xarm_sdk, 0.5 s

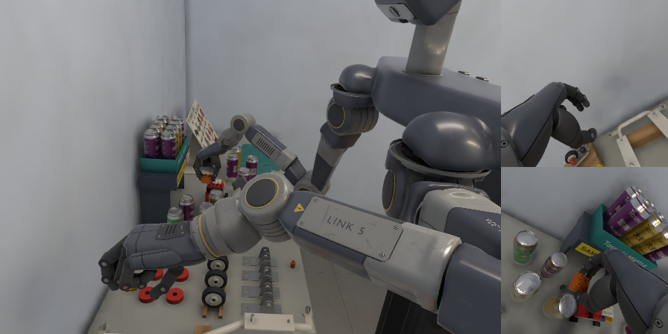R 473 -443 1015, 0 -1 -100, 97 -23 0, 25, tips 15 27 124, 23 67 125, 6 67 125, -10 42 56, -22 42 51. L 493 269 1192, 37 0 -93, -93 0 -37, 41, tips 15 -19 124, 24 -75 126, 7 -75 126, -10 -40 66, -21 -39 60. Base. Camera 350 659 1568, -2 -91 -42, -100 -1 6
right.set_servo_cartesian([472.6, -442.8, 1014.9, 179.8, 0.3, 76.9])
right.set_gripper_position(224)
right.move_thumb(14.7, 27.2, 123.9)
right.move_index(23.2, 67.4, 125.3)
right.move_middle(5.7, 67.5, 124.6)
right.move_ring(-9.8, 42.0, 56.3)
right.move_little(-21.6, 41.5, 50.8)
left.set_servo_cartesian([492.6, 268.9, 1192.5, -158.1, 0.1, -90.0])
left.set_gripper_position(367)
left.move_thumb(15.0, -18.5, 124.2)
left.move_index(23.8, -75.1, 125.5)
left.move_middle(6.5, -74.9, 125.7)
left.move_ring(-9.7, -40.2, 65.7)
left.move_little(-21.2, -38.7, 59.6)
base.move(0.0, 0.0, 0.0)

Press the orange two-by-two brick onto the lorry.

right.set_servo_cartesian([459.2, -574.1, 989.5, 179.6, 0.4, 84.0])
right.set_gripper_position(93)
right.move_thumb(18.5, 62.3, 109.7)
right.move_index(21.1, 48.2, 119.2)
right.move_middle(5.2, 50.5, 117.0)
right.move_ring(-10.3, 41.5, 57.0)
right.move_little(-21.3, 41.5, 50.7)
left.set_servo_cartesian([492.6, 268.7, 1192.4, -158.2, 0.1, -90.0])
left.set_gripper_position(371)
left.move_thumb(15.1, -17.8, 124.3)
left.move_index(23.8, -75.0, 125.5)
left.move_middle(6.5, -74.8, 125.8)
left.move_ring(-9.7, -40.3, 65.8)
left.move_little(-20.9, -38.7, 59.5)
base.move(0.1, 0.1, 0.0)
